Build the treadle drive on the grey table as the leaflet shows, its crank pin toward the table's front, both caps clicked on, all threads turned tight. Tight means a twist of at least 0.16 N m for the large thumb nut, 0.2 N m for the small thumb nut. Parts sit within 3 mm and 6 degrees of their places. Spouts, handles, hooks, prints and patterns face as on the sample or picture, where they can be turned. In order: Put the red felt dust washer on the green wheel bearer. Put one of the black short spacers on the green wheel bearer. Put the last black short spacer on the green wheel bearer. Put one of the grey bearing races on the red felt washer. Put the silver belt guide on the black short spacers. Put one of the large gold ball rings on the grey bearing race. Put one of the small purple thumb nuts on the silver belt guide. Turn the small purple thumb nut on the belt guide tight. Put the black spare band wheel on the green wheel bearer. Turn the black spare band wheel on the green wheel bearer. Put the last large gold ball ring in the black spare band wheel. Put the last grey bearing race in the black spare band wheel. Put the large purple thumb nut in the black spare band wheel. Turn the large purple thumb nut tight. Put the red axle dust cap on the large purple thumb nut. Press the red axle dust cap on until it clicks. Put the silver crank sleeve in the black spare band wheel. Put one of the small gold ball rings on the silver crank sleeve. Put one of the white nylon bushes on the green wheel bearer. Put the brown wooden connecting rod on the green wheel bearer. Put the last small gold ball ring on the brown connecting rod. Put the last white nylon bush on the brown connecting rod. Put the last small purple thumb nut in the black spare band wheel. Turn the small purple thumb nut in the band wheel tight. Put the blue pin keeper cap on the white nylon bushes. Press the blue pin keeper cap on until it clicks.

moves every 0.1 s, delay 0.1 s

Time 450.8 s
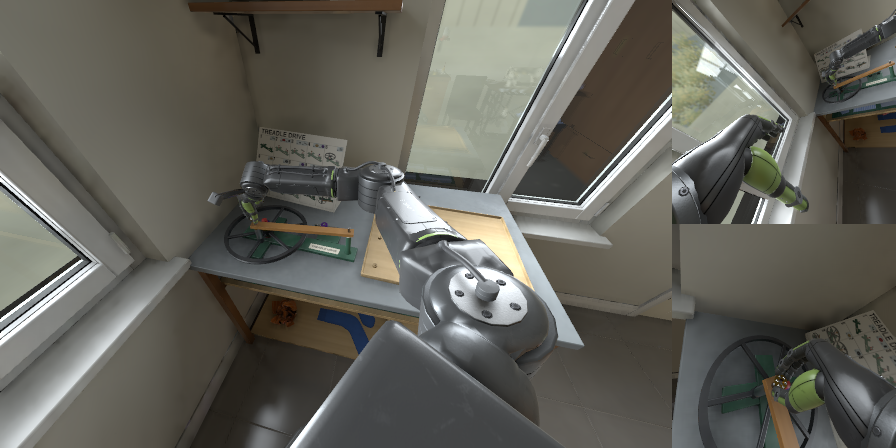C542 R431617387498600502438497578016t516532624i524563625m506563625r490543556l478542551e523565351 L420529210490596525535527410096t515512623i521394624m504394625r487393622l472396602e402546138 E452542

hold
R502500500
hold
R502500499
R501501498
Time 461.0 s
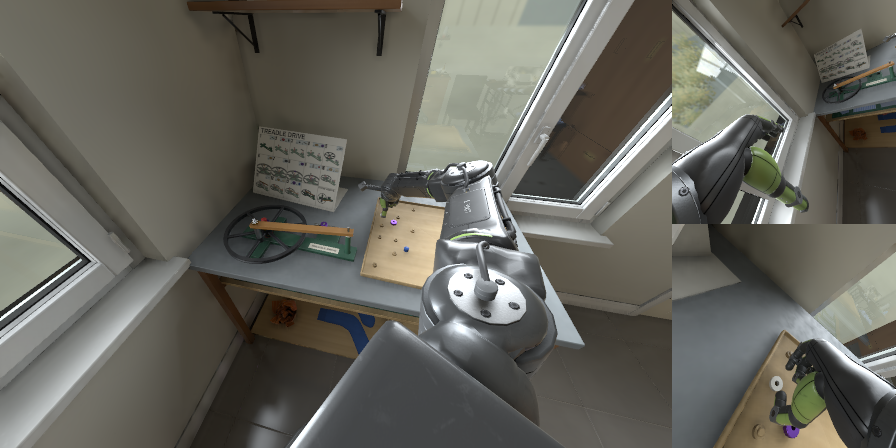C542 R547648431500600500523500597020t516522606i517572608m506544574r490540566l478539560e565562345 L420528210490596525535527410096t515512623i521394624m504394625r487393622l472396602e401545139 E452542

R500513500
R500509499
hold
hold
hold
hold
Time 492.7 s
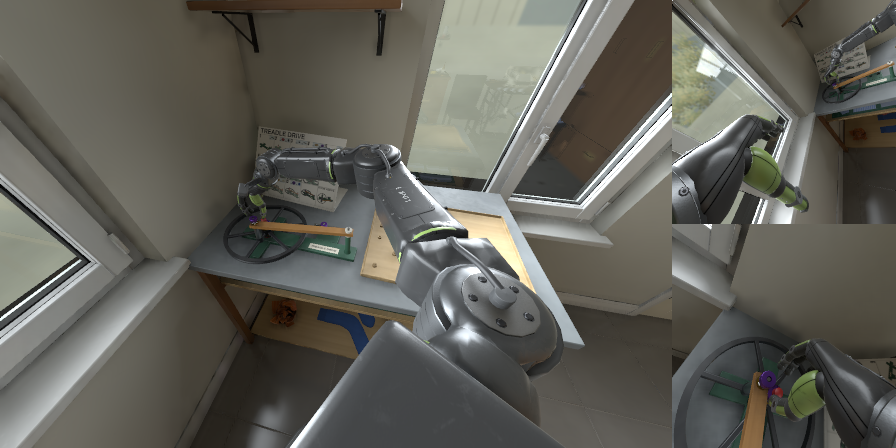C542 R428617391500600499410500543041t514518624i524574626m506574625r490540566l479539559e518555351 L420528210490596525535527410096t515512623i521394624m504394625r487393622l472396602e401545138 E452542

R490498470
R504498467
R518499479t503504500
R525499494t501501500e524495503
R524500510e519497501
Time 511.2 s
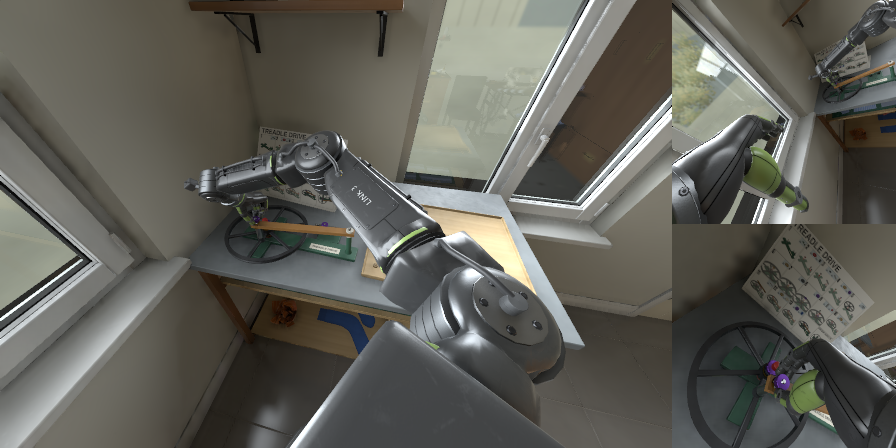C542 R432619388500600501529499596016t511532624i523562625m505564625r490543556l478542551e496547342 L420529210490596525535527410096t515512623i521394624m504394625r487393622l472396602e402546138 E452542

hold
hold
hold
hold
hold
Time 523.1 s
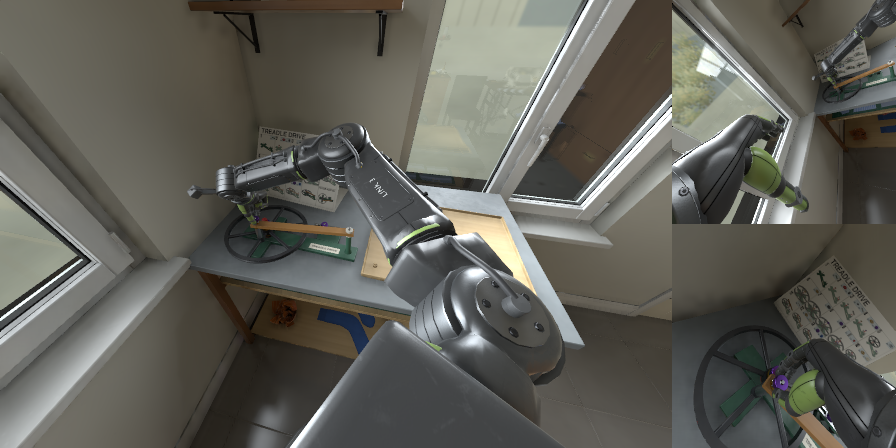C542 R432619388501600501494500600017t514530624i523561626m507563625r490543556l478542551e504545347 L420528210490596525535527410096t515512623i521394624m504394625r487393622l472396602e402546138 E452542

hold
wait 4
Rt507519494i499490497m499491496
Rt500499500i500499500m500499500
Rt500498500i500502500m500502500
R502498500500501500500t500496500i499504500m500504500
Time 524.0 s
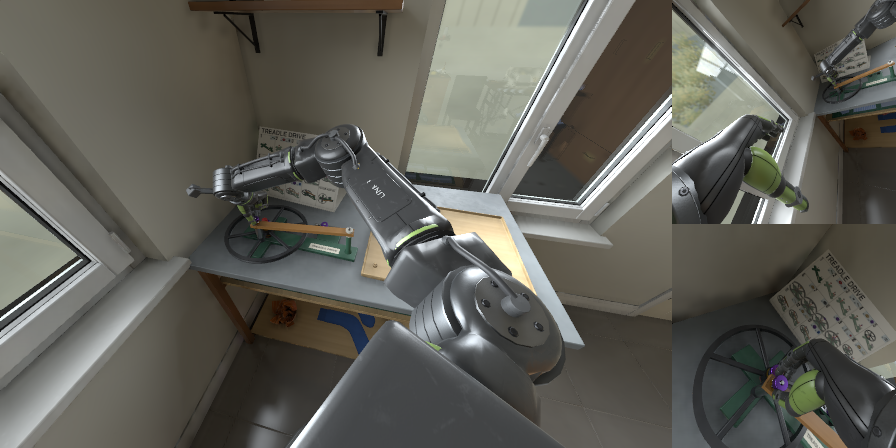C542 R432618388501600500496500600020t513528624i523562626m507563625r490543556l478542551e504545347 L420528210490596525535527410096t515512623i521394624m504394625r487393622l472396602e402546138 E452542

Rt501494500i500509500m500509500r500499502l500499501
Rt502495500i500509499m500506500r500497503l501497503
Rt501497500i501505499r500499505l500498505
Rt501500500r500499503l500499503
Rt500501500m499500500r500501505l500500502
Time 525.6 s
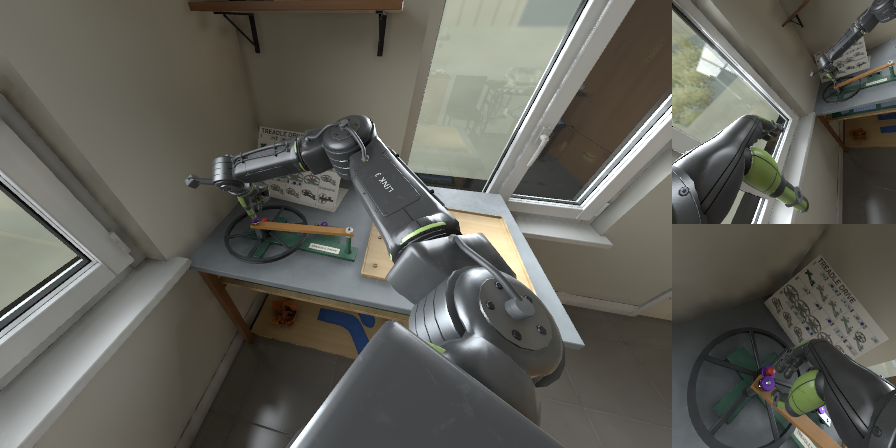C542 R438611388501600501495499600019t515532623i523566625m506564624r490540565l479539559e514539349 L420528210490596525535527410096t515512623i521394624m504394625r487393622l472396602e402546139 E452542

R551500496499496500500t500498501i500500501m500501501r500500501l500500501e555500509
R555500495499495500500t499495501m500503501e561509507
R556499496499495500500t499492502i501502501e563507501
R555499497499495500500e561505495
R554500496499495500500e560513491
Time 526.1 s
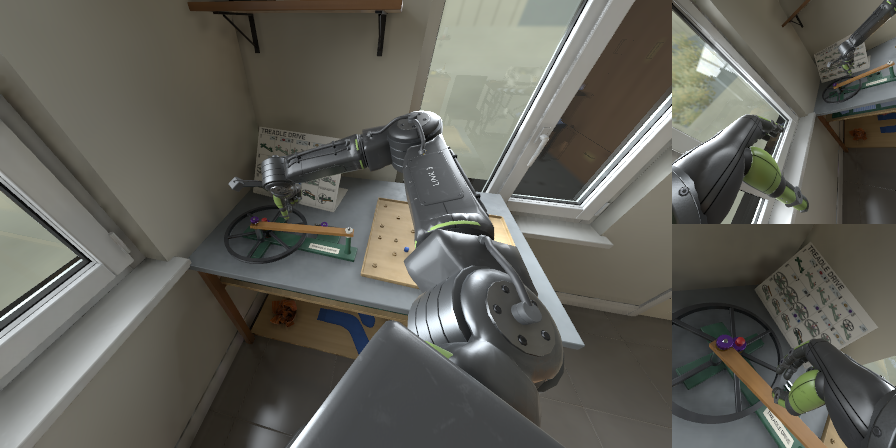C542 R465611386500600500486500599022t515529624i523566625m506566625r490540566l479539559e546541350 L420528210490596525535527410096t515512623i521394624m504394625r487393622l472396602e401546138 E452542

R555500495500495500500e561520486
R556500496500495500500
R556500496500496500500
R555499496500496500500
R554500496499495499500
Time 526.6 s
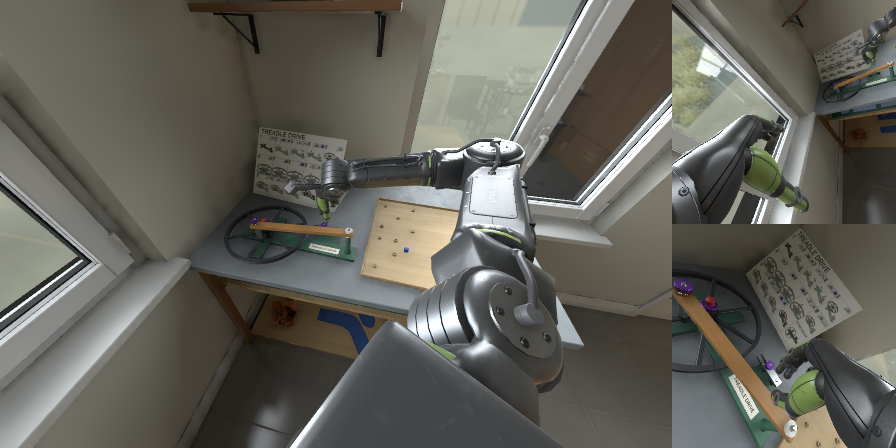C542 R496611384500600501477499597024t515528624i524566625m506566625r490540566l479539559e578553338 L420529210490596525535527410096t515512623i521394624m504394625r487393622l472396602e401546138 E452542

R555500496499495499500e545526460
R555499496499495500500e541528456
R554500495499495500500e534527455
R555500496500494500500
R555502496500492500500
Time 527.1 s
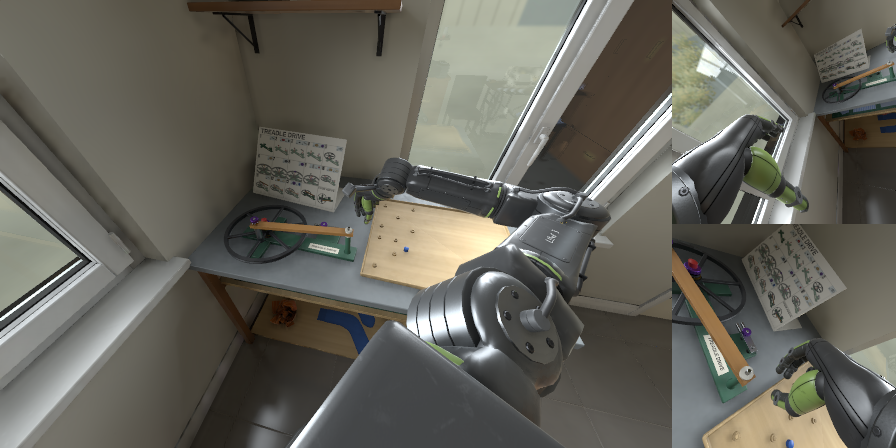C542 R526611382500600500467500595024t515528624i524566625m506566625r490540566l479539559e599567314 L420528210490596525535527410096t515512623i521394624m504394625r487393622l472396602e401546138 E452542

R554507496500492499500
R551514497500494499500e514511463
R545524497e509512469
R538535497e505511476
R527542498e502508485
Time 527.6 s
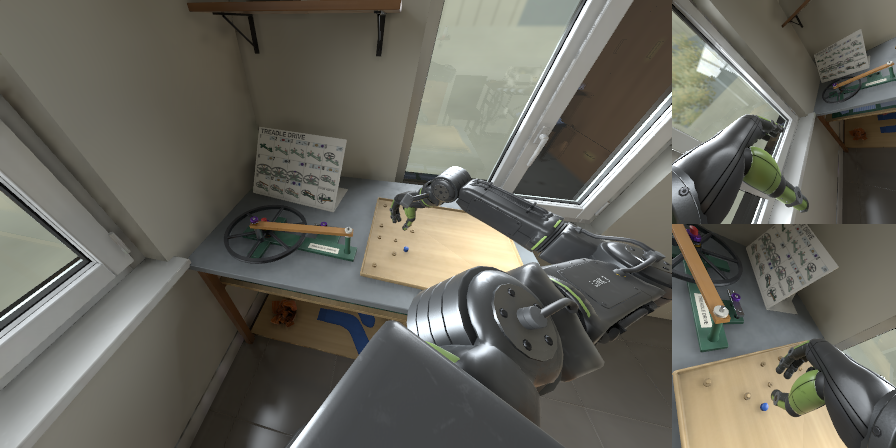C542 R551617381499600500458499591024t515528624i524566625m506566625r490540566l479539559e606571297 L420528210490596525535527410096t515512623i521394624m504394625r487393622l472396602e400546139 E452542

R516544499e500508493
R507538499500499499500e498508499
R502527499
R500515500
R499505500
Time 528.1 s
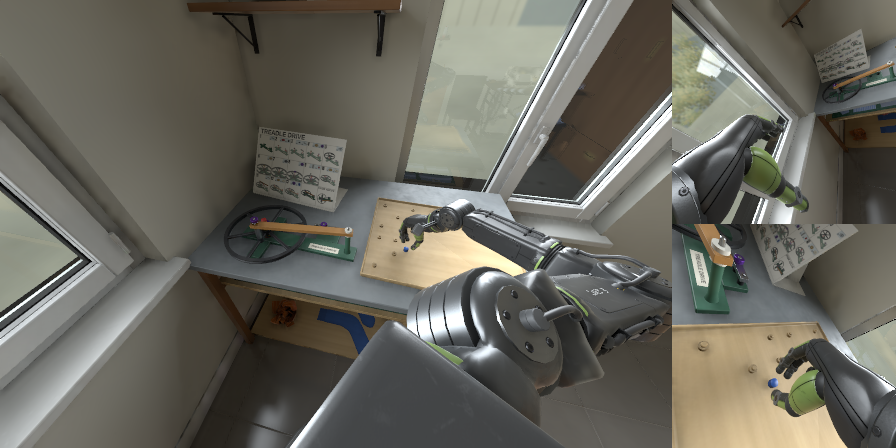C542 R560639380500600500457500591024t515527624i524566625m506566625r490540566l479539559e606576293 L420528210490596525535527410096t515512623i521394624m504394625r487393622l472396602e400546139 E452542

hold
hold
hold
hold
R497500501
hold
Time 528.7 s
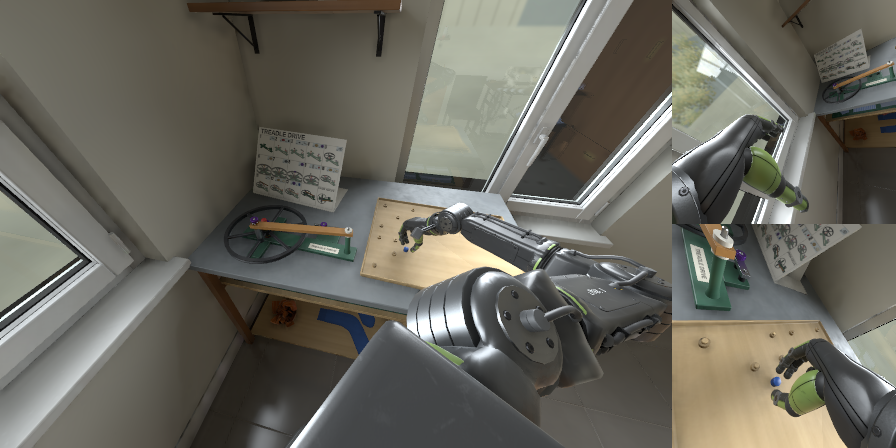C542 R560640380500600500458500591024t515527624i524566625m506566625r490540566l479539559e606576294 L420528210490596525535527410096t515512623i521394624m504394625r487393622l472396602e400546139 E452542

R498499501
hold
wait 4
R501505506
R502511510
R501515508500499500500
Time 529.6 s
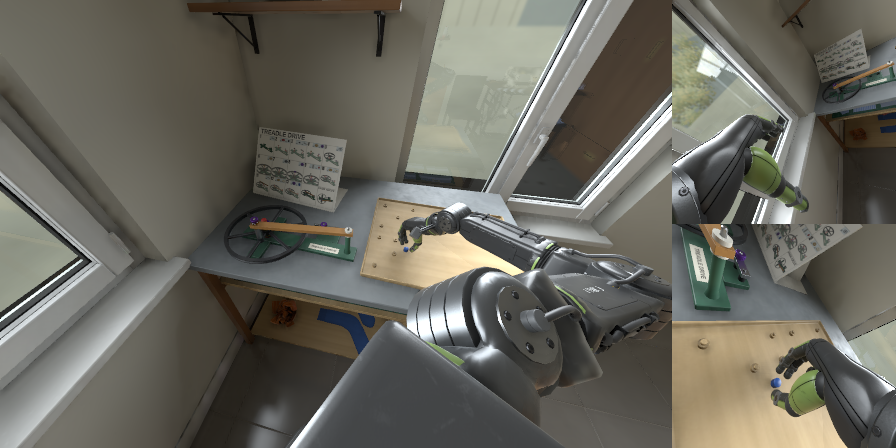C542 R560642382500600500458500591024t515527624i524566625m506566625r490540566l479539559e605576296 L420528210490596525535527410096t515512623i521394624m504394625r487393622l472396602e400546139 E452542

R500517504
R499514502
R499508500e498506501
R500505499
Rt501501500
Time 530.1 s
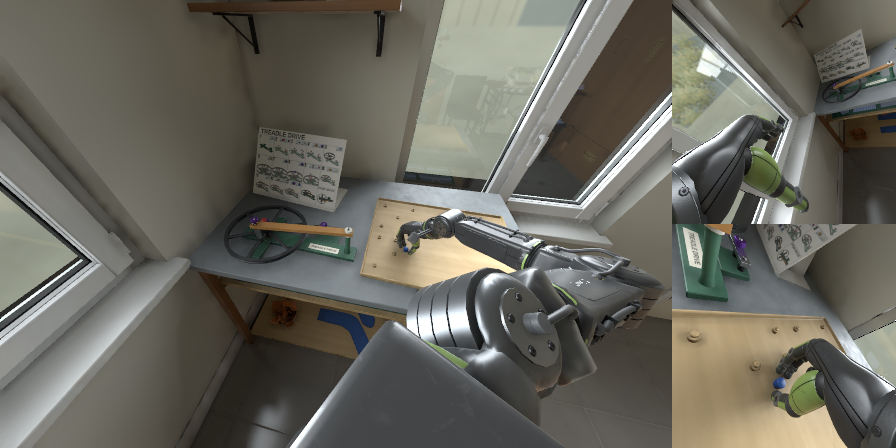C542 R560647384500600500457499590024t514527624i524566625m506566625r490540566l479539559e604578298 L420528210490596525535527410096t515512623i521394624m504394625r487393622l472396602e400546139 E452542

hold
hold
R500503498t501505500i500496500m500495500
R501500497
Rm500495500
R500500499t501504500i500495500m500495500
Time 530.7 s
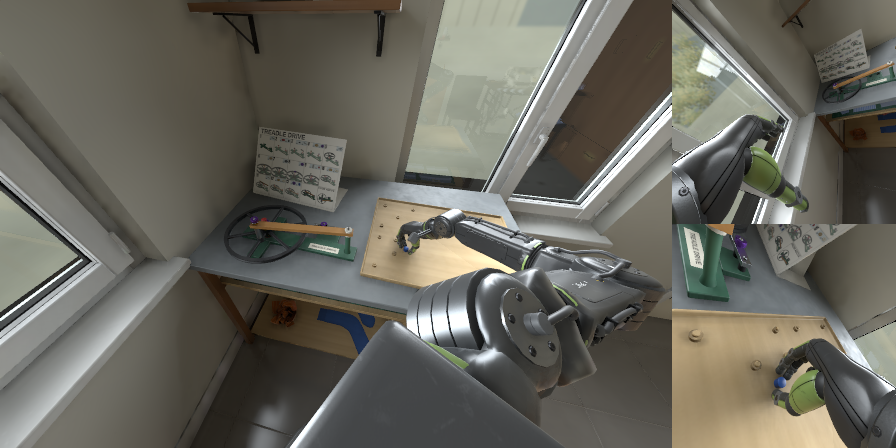C542 R560647383500600500457500590017t515530624i524563625m506562625r490540566l479539559e604577297 L420528210490596525535527410096t515512623i521394624m504394625r487393622l472396602e400545139 E452542

Rt500504500i500496500m500495500
Rt500504500i500496500m500495500
Rt500499500i500495500m500499500
Rt500499500i500495500
Rt501505499i499499500m500497499
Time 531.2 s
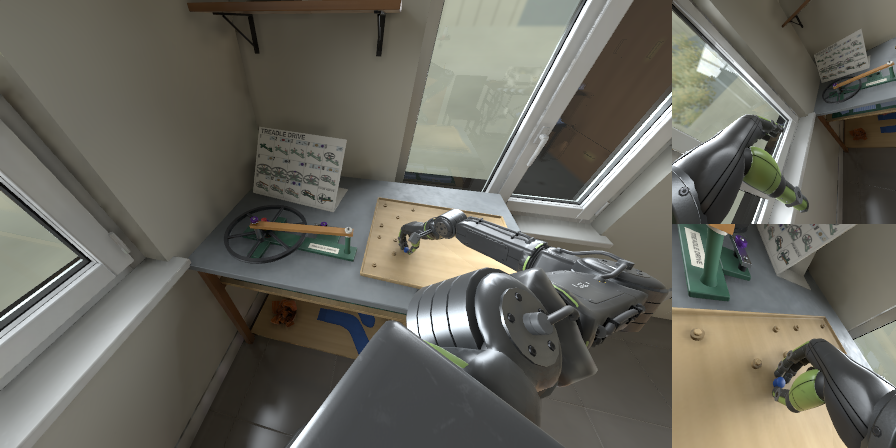C542 R560647383500600500457500590012t515532625i524558626m506558626r490540566l479539559e604577297 L420528210490596525535527410096t515512623i521394624m504394625r487393622l472396602e400545139 E452542

Rt501513497i499498499m500495498r500501498l500500498
Rt502518495i499497498m500493497r500500497l501500497
Ri499495498
Rt501512496r500500497l501501497
Rr500500497
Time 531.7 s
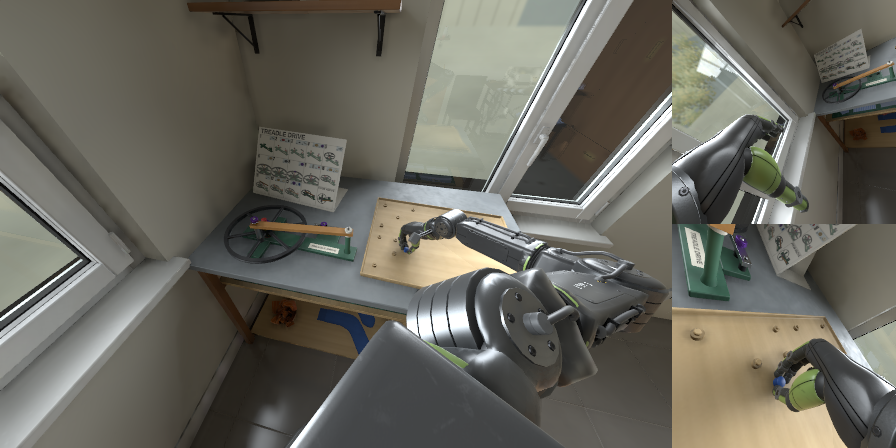C542 R560647383500600500457500590009t515534624i524558625m506557626r490540563l479539557e604577297 L420528210490596525535527410096t515512623i521394624m504394625r487393622l472396602e400545139 E452542

R499499500t501513495i498493497m499492496l500500498
R499496500r500500497l500500498
R499490501l500500498
R497481501i499494498m500493497r500501497l500501498
R494474501
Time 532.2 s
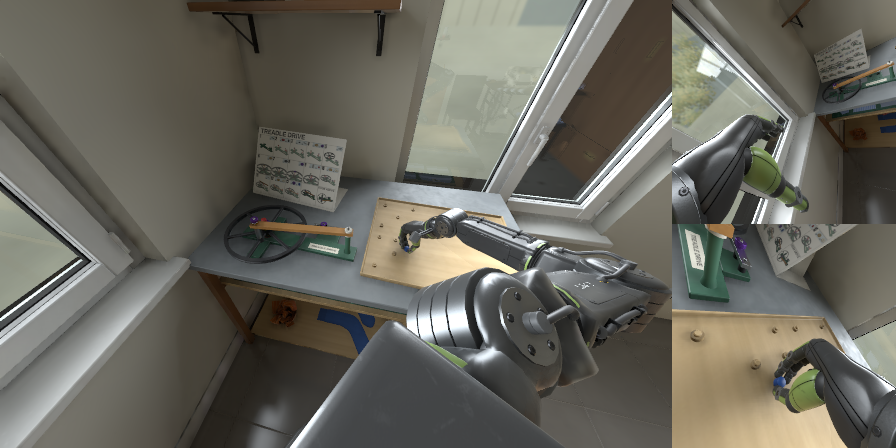C542 R560645383500600500457500590008t515534624i523558625m506557625r490540559l479540554e605577297 L420528210490596525535527410096t515512623i521394624m504394625r487393622l472396602e400545139 E452542

R486475500500497500500e500497502
R477478500499494500500r499501498l500501498
R466477500499491500500
R456475500500488500500
R452473500500487501500t501513496r500502499
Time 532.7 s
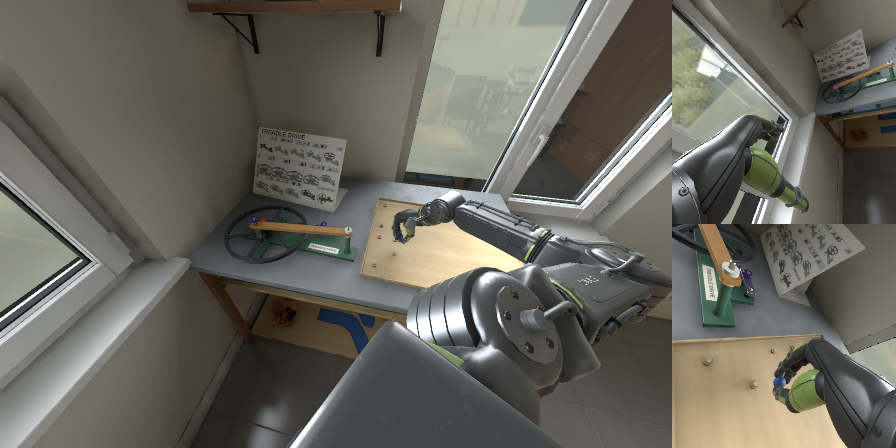C542 R548631383500600500447500585008t515534624i524558625m506557625r490542556l478541551e604572302 L420528210490596525535527410096t515512623i521394624m504394625r487393622l472396602e400546139 E452542

R451472499500488501500e490492526
R451473499500488500500e488491528
R453473499500488500500e485489530
R456475499500488500500e485487528
R461478500500490500500e484488526
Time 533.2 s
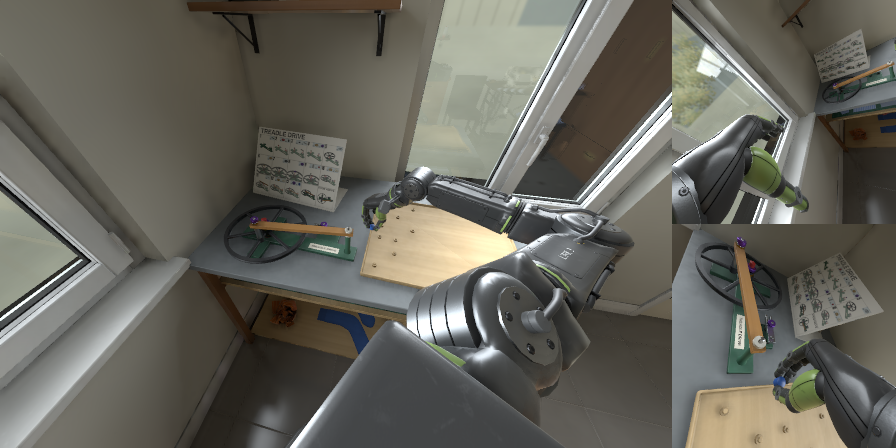C542 R523616382500600500429500570009t515534624i524558625m506557625r490543556l478542551e597566318 L420528210490596525535527410096t515512623i521394624m504394625r487393622l472396602e400546139 E452542

R470483500499492500500
R480488499500495501500
R490494499
hold
hold
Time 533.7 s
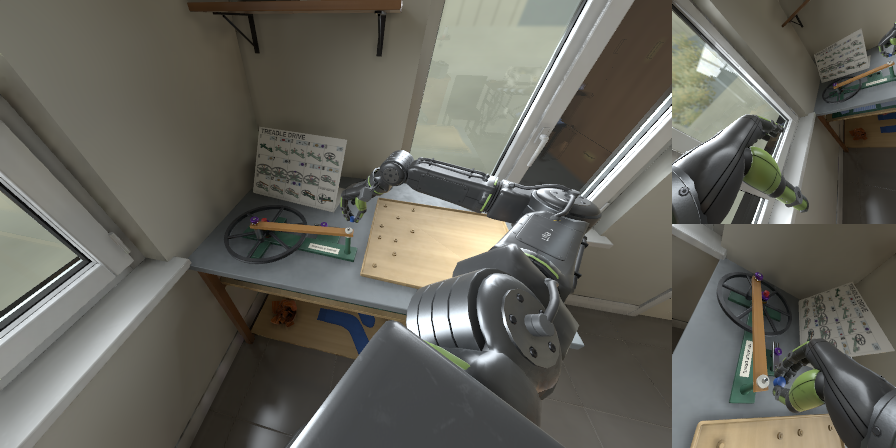C542 R511610381500600500422500562009t515534624i524558625m506557625r490543556l478542551e593563324 L420528210490596525535527410096t515512623i521394624m504394625r487393622l472396602e401546138 E452542

hold
hold
hold
hold
R500500500
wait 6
R496502496501499499500
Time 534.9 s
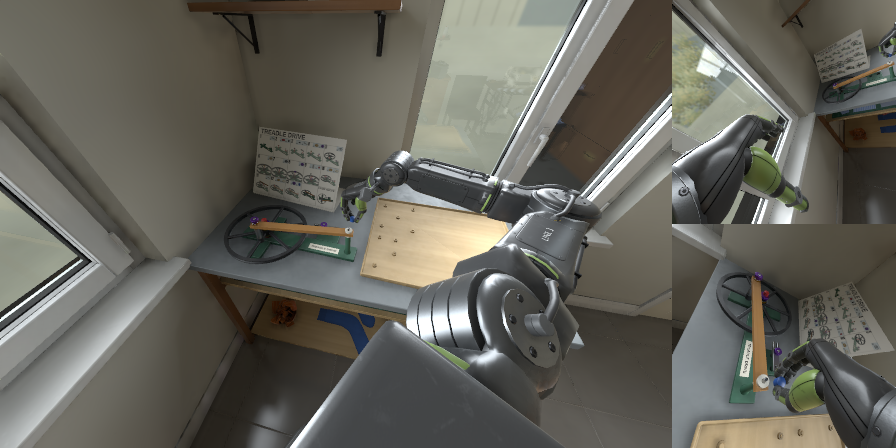C542 R511610381500600500422500562009t515534624i524558625m506557625r490543556l478542551e593563324 L420528210490596525535527410096t515512623i521394624m504394625r487393622l472396602e401546138 E452542

R493505493501499498500
R492506494502500498500
R493506495
R496507497501500499500
R498507500
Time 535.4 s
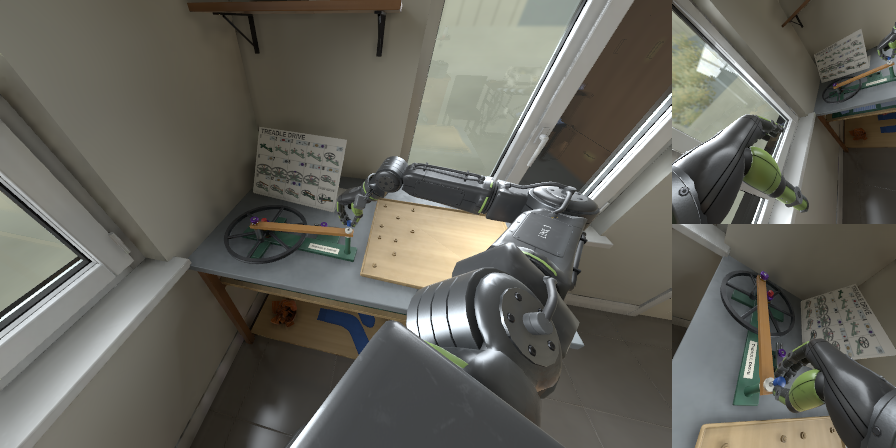C542 R509613379502600502422500562009t515534624i524558625m506557625r490543556l478542551e592562325 L420528210490596525535527410096t515512623i521394624m504394625r487393622l472396602e401546138 E452542

R499504501t500513496
R499501501
R500500502
hold
R501500500
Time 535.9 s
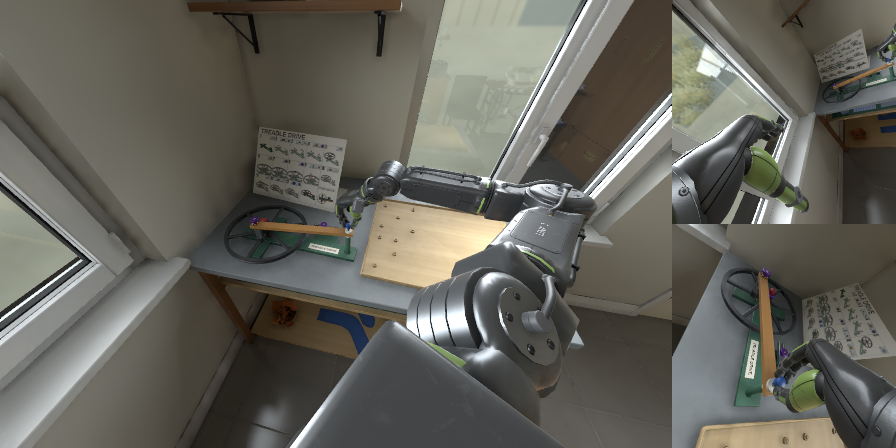C542 R508615379502600503421500562008t514534624i524558625m506557625r490543556l478542551e592561325 L420528210490596525535527410096t515512623i521394624m504394625r487393622l472396602e401546138 E452542

hold
R500500499
hold
R499501499
R498501499
R498500500
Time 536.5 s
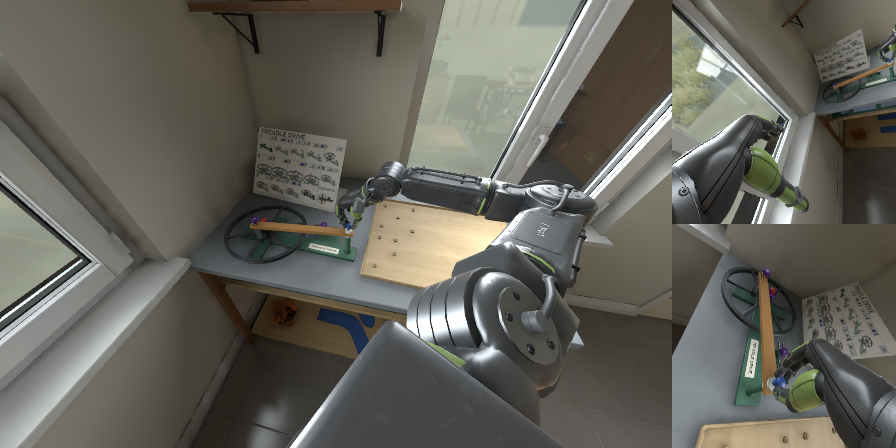C542 R508616379502600503422500562008t514534624i524558625m506557625r490543556l478542551e592561325 L420528210490596525535527410096t515512623i521394624m504394625r487393622l472396602e401546138 E452542

R498500501
R499500501
R500500501
R500501501
R500501500
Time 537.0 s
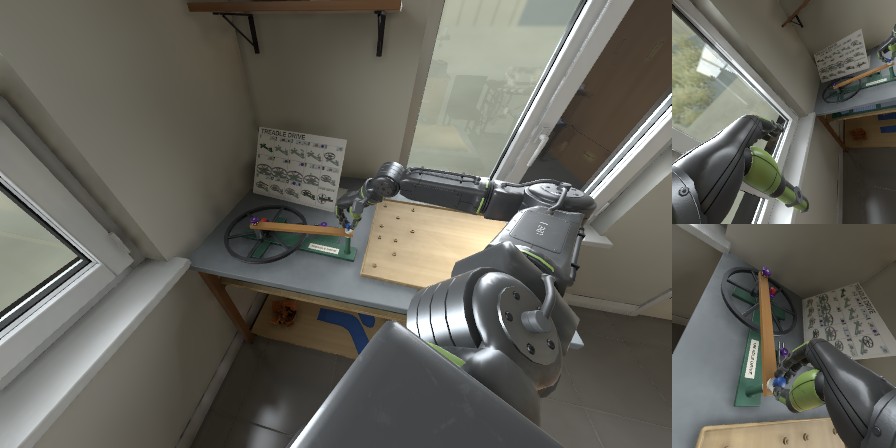C542 R508616379502600503422500562008t514534624i524558625m506557625r490543556l478542551e592561326 L420528210490596525535527410096t515512623i521394624m504394625r487393622l472396602e401546138 E452542

R500501499
R500502499
R500502499
hold
hold
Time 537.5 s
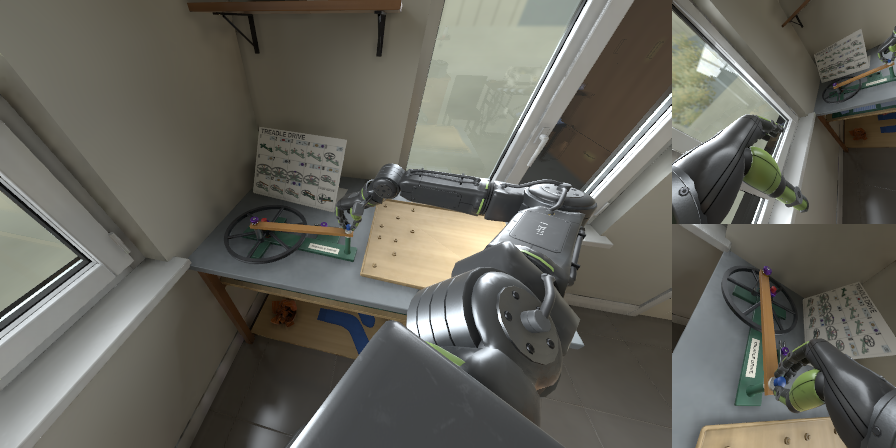C542 R508617379502600503422500562008t514534624i524558625m506557625r490543556l478542551e592561325 L420528210490596525535527410096t515512623i521394624m504394625r487393622l472396602e401546138 E452542

Rt502509497i499496498m500494497
Rt501503499i500499499m500498499
Rt500499500i500501500m500501500
Rt500497500i500503500m500503500
Rt500495500i500505500m500505500
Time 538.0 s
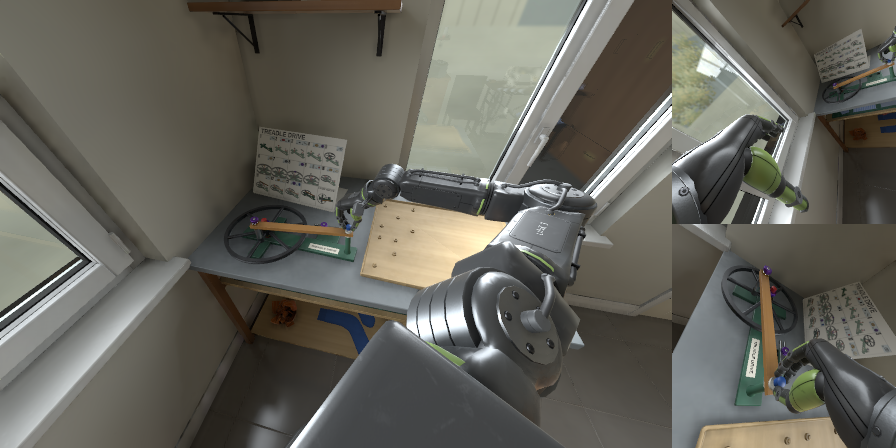C542 R508618379502600503422500562010t514533624i524559625m506558625r490543556l478542551e592561325 L420528210490596525535527410096t515512623i521394624m504394625r487393622l472396602e401546138 E452542

Rt500494500i500506500m500508499r500498504l500499504
Rt501497501m500506500l500499503
Rm500503500r500498507l501498506
Rr500500504l500499503
Rr500500504
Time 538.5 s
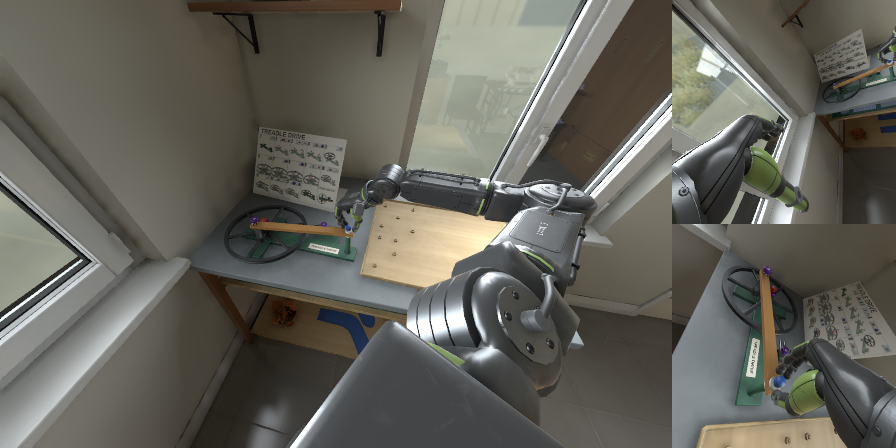C542 R508618379502600503422500562023t514528625i524565625m506566625r490541560l478540554e592561325 L420528210490596525535527410096t515512623i521394624m504394625r487393622l472396602e401546138 E452542

R499499500r500500502l500500502
R499495500r500500502
R500491500501500501500r500500502
R501491499501500504500l501500502
R501494498502500506500r500499501
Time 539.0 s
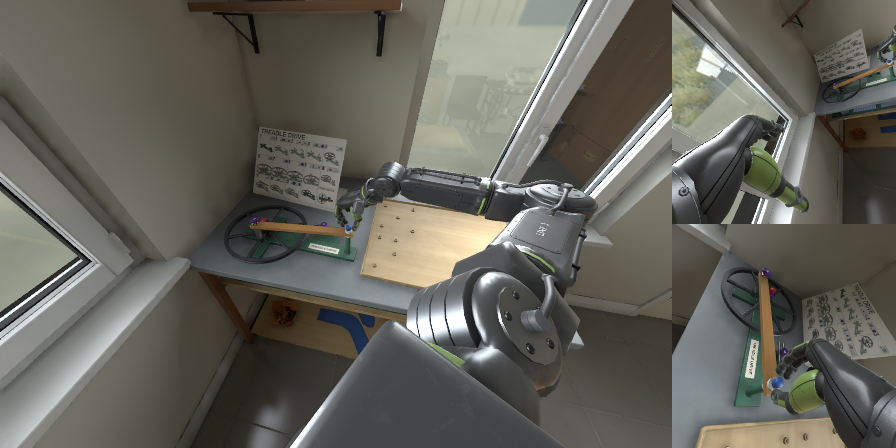C542 R509615379501600503422499562023t515528625i524565625m506566625r490541565l478539558e593562324 L420528210490596525535527410096t515512623i521394624m504394625r487393622l472396602e401546138 E452542

R500495499502500506500r500499501
R500497499501500504500
hold
hold
Rt500507499i500496500m500495500
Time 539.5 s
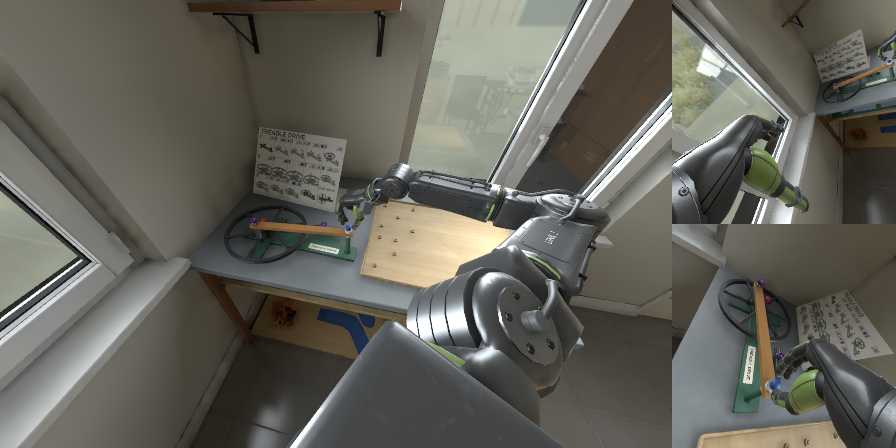C542 R508614378493600505422491562023t515528625i524565625m506566625r490540566l479539559e595564321 L420528210490596525535527410096t515512623i521394624m504394625r487393622l472396602e401546138 E452542

hold
Rm500495500
R500499500t500504500i500496500m500495500
Ri500496500m500495500
Rt500503500
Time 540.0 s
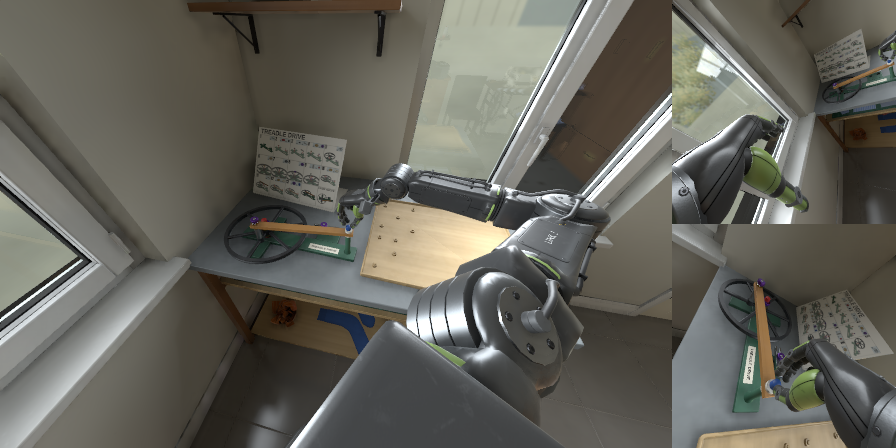C542 R509614378493600505422492562008t515536624i524560625m506558625r490540566l479539559e595564321 L420528210490596525535527410096t515512623i521394624m504394625r487393622l472396602e401546138 E452542

Rt500499500i499500500m500499500
Rt501506498i499498499m500497498r500500499l500500499
Rt500501500i500498500m500499500r499500500l500499500
Rt501506498i500497499m500497499r500500499l500500499
Rt501512496i499495499m500494498r500500497l500500498
Rt502519493i498492497m499491496l501500497
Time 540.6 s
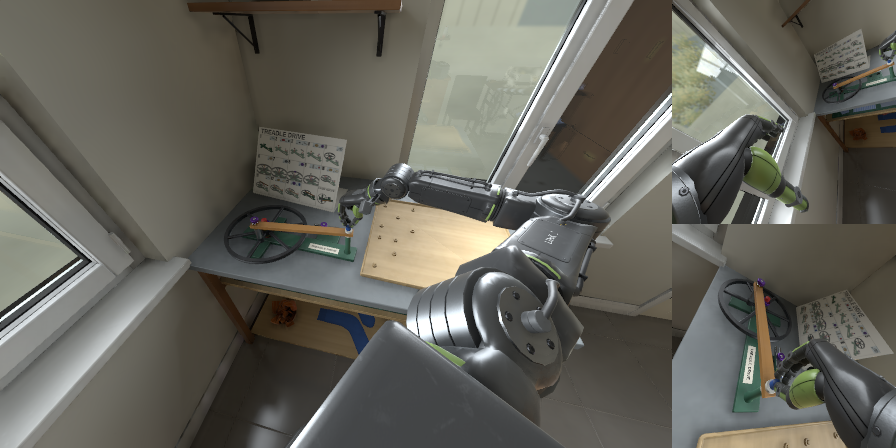C542 R509614378493600505422492562001t515540623i524557625m506555625r490540566l479539559e595564321 L420528210490596525535527410096t515512623i521394624m504394625r487393622l472396602e401546138 E452542

Rt501513495i499494498m499494497r500500497l501501497
Rt499492503i501501501m500504502r500500502l500500502
Rr500500502l500500502
R499501501
R499503501r500500502l500500501
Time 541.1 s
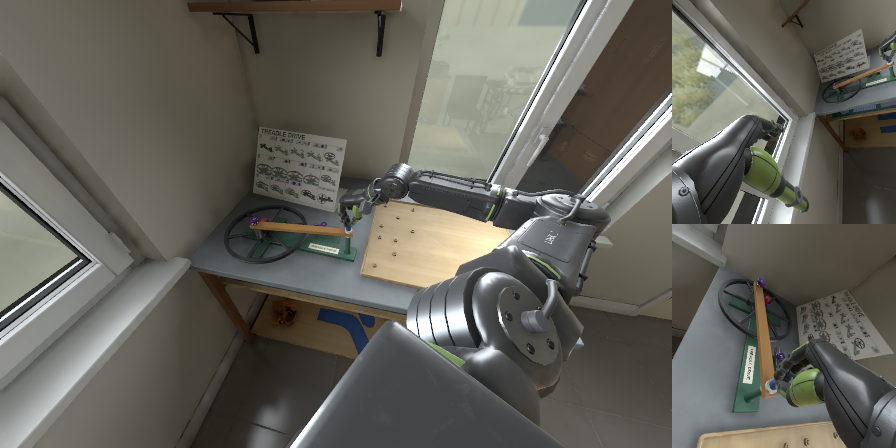C542 R509614378493600505422492562000t515540624i524556625m506555625r490540565l479539558e595564321 L420528210490596525535527410096t515512623i521394624m504394625r487393622l472396602e401546138 E452542

R500504500l500500501e502503498
R501504499e502505497
R502505498
R502506497
hold
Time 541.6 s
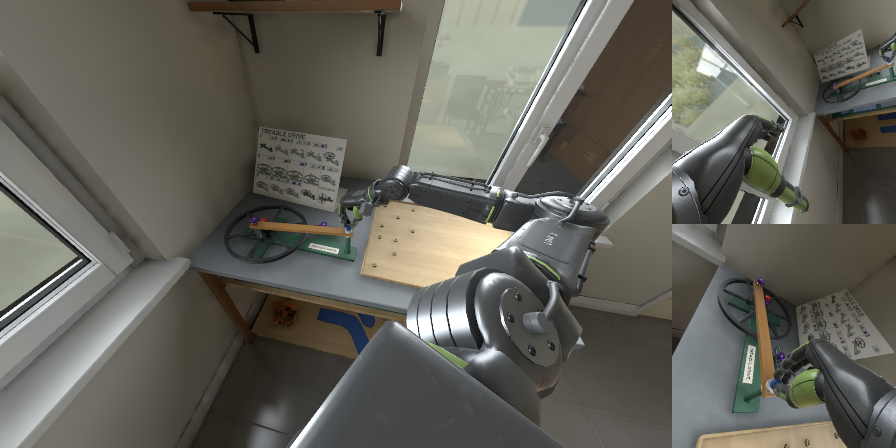C542 R509615379493600506422491562004t515538625i524556625m506557625r490540566l478539559e595565321 L420528210490596525535527410096t515512623i521394624m504394625r487393622l472396602e401546139 E452542

R501506498m501499500
Rm501498500
hold
hold
R502509496
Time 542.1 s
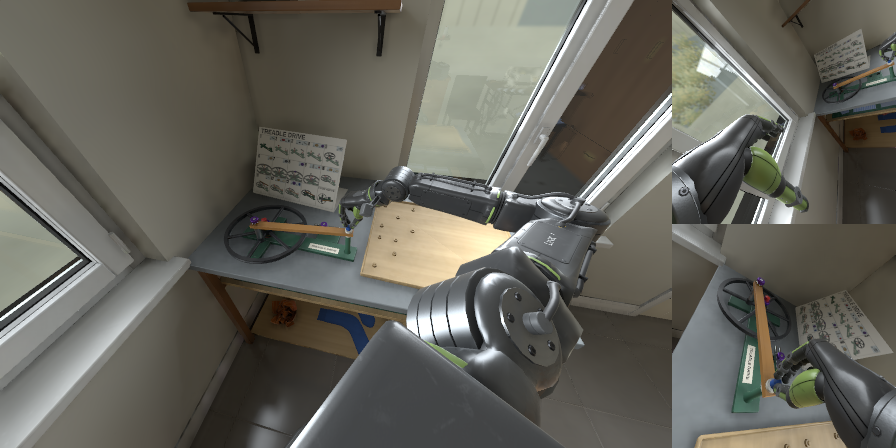C542 R509615379493600507422490562004t515538625i524556625m507557625r490540566l478539559e595565321 L420528210490596525535527410096t515512623i521394624m504394625r487393622l472396602e401546139 E452542

R502511494m500498500
R503514493
R503516492497500499500m500497501
R504516492496499501500m500496501
R504515493496499503500
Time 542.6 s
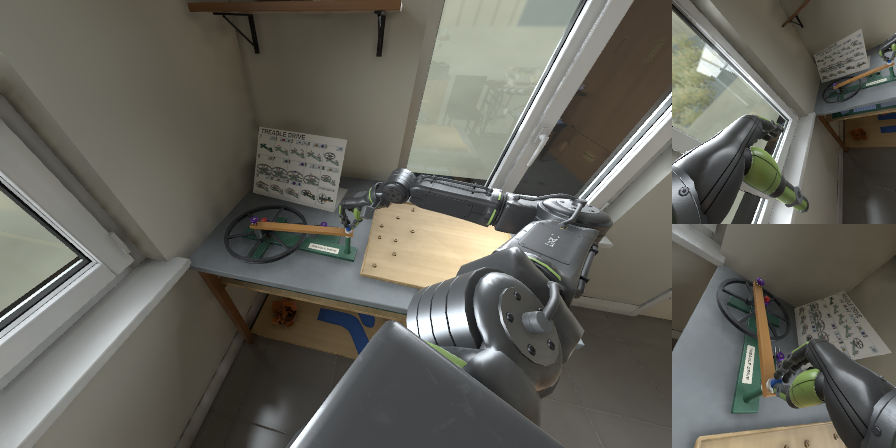C542 R509615379491599508422488562004t515538625i524556625m506558624r490540566l478539559e596565320 L420528210490596525535527410096t515512623i521394624m504394625r487393622l472396602e401546139 E452542

R503515492498500501500m500495501
R502515492500500498500m500494501
R501515492500500495500
R501515493498500493500m501493501
R501515494494500494500
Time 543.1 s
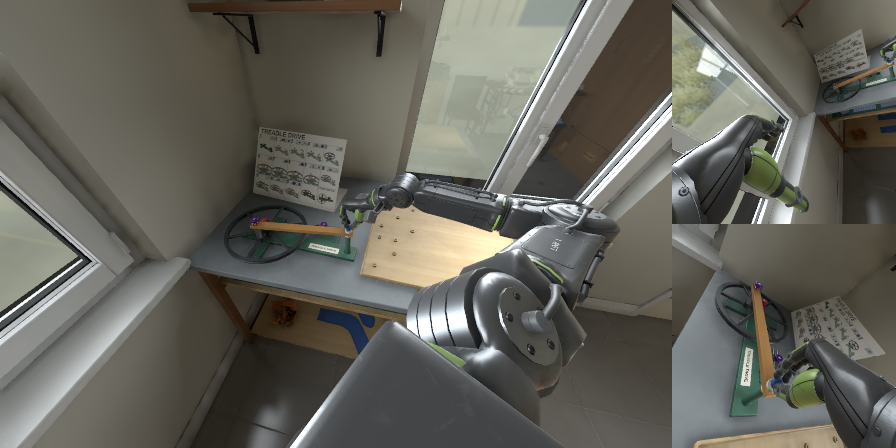C542 R509615379489599513423483561005t515538625i524556625m506558625r490540566l478539559e597566318 L420528210490596525535527410096t515512623i521394624m504394625r487393622l472396602e400546139 E452542

R502515495491500496500m501493500
R501510496m500493500
R500505497495500499500
R499501498m500493499
R499498499497499498500
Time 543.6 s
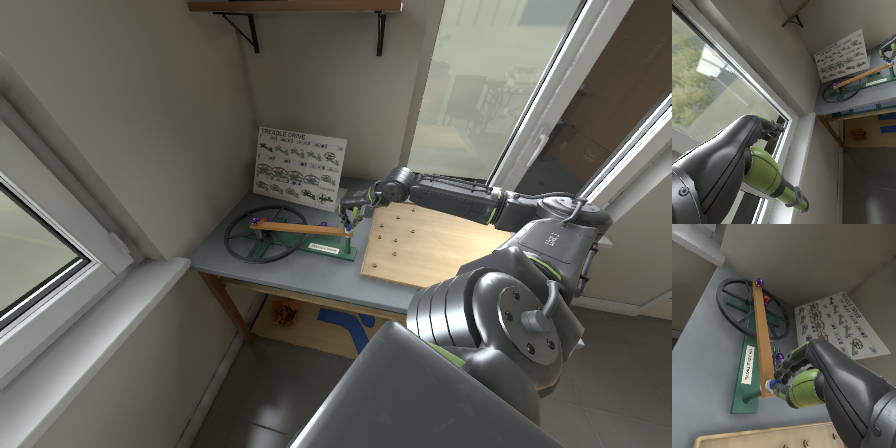C542 R509614379492599507422489562003t515538625i524556625m506555627r490540566l478539559e596564320 L420528210490596525535527410096t515512623i521394624m504394625r487393622l472396602e401546139 E452542

R498497500495499495500m500495497
R497497501494500493500
R498498501496500495500m500501499
R499499500m500505500
Rm500505501
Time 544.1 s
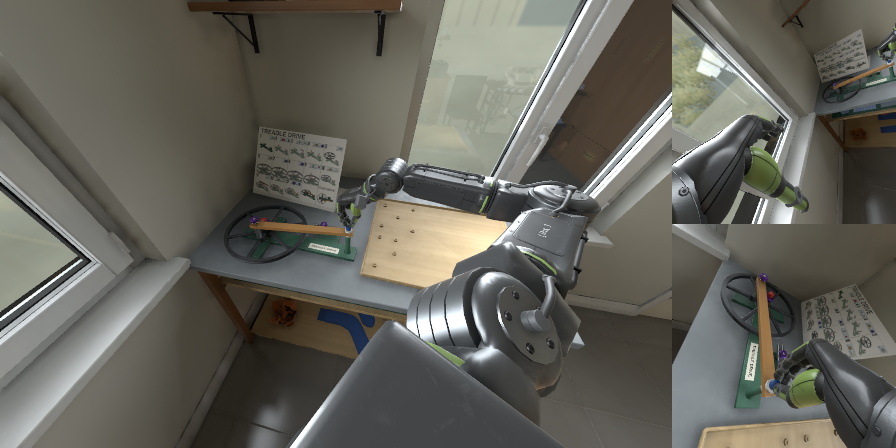C542 R508614379500600500421500562001t515538625i524556625m506551625r490540566l478539559e593561325 L420528210490596525535527410096t515512623i521394624m504394625r487393622l472396602e401545139 E452542

hold
Rt500495500i500506501m500507501
Rt500491500i500509500m500510500
hold
hold
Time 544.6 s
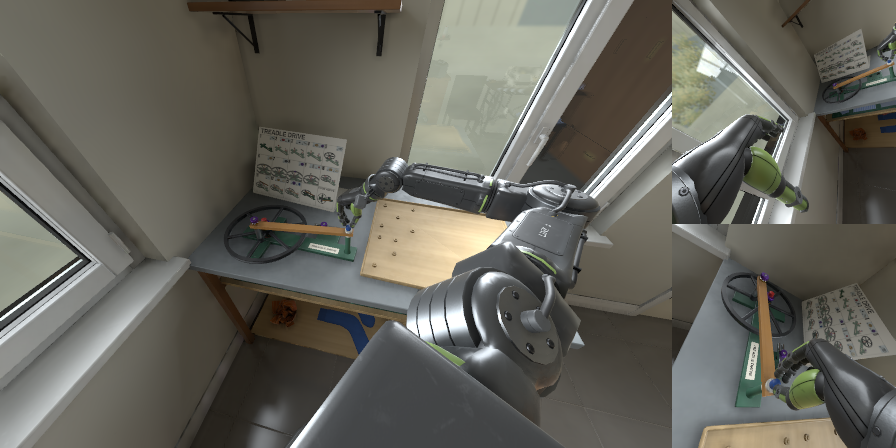C542 R508614379500600500421500562015t515532625i524562625m507562625r490540566l478539559e592561325 L420528210490596525535527410096t515512623i521394624m504394625r487393622l472396602e400545139 E452542

hold
hold
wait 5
R499503500
R499507500
R500508500
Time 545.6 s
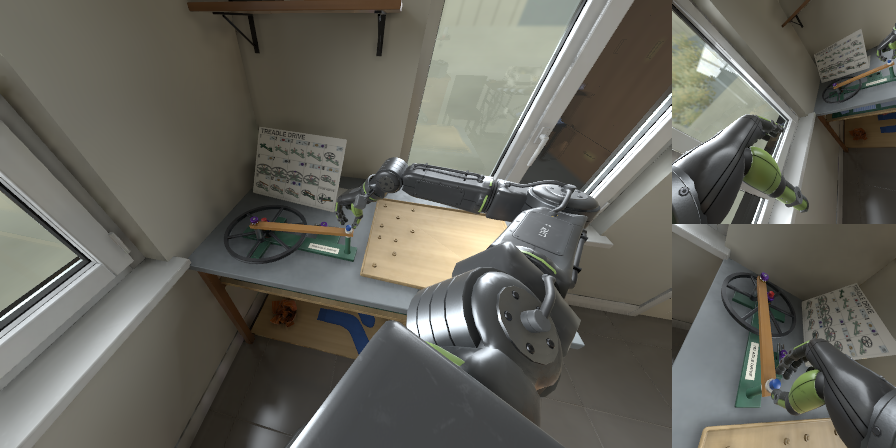C542 R508614379500600500421500562021t515529625i524565625m507565625r490540566l478539559e592561325 L420528210490596525535527410096t515512623i521394624m504394625r487393622l472396602e400546139 E452542

R500507500
R500504500
hold
hold
R499499500
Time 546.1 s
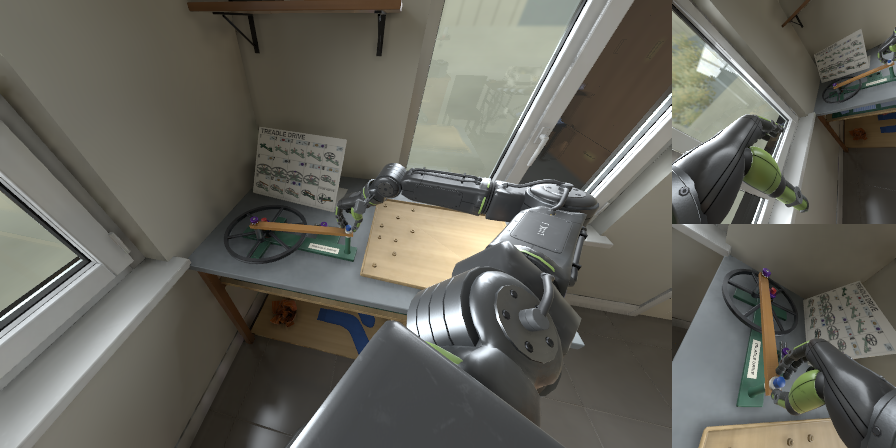C542 R508617379500600500421500562021t515529625i524565625m507565625r490540566l478539559e592561325 L420528210490596525535527410096t515512623i521394624m504394625r487393622l472396602e401546139 E452542

Rt500506500i500496500m500495500
hold
Rt500506500i500496500m500495500
Rt500505500i500495500m500495500
Rt500500499m500499500
Rt500500499i500495500
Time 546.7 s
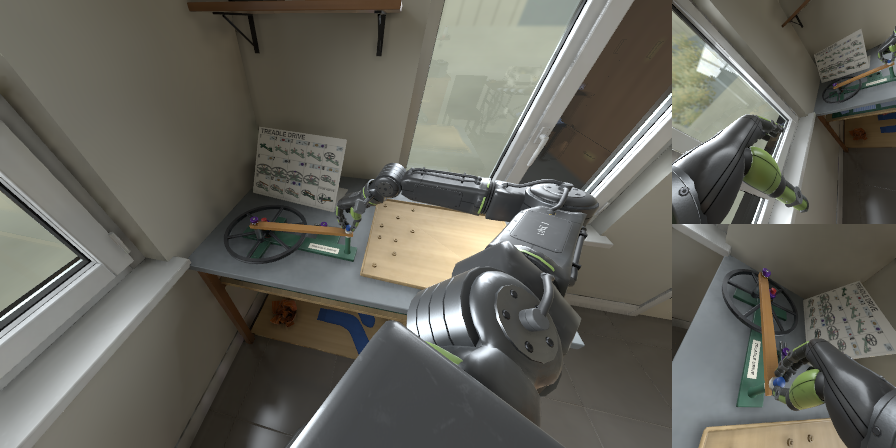C542 R508617379500600500421500562011t515534625i524560625m507560626r490540566l478539559e592561325 L420528210490596525535527410096t515512623i521394624m504394625r487393622l472396602e401546139 E452542

Rt500504499i499500500m500498499r500500499
Rl501500499
hold
Rr500501499
hold
Ri500499499
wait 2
R500499500
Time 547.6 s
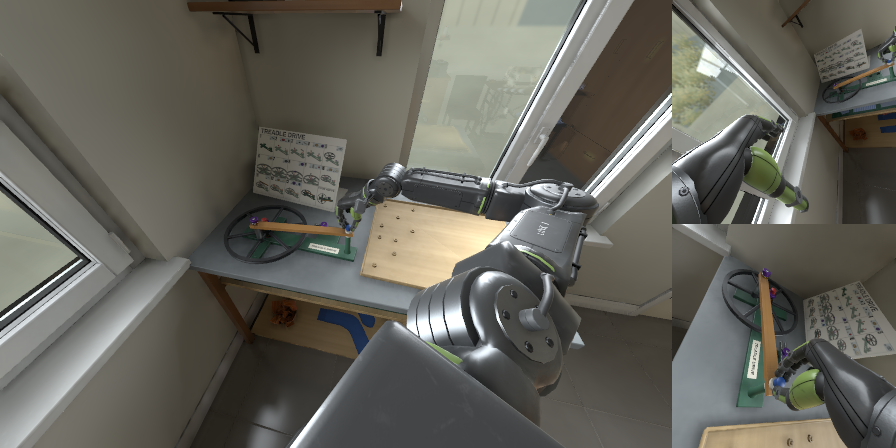C542 R508617379500600500421500562011t515534625i523560625m507560626r490541565l479539558e592561325 L420528210490596525535527410096t515512623i521394624m504394625r487393622l472396602e401546139 E452542

R499497500
R499497500
R499496500
hold
R499498500500501500500
hold
